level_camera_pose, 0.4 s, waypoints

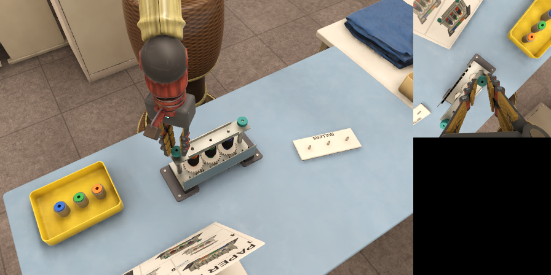R -75 664 429, 0 100 0, -95 0 32, 25. Base. Camera 817, 0 82 57, 100 0 0
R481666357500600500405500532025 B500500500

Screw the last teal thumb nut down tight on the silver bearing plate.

R481667357500600499425500567016
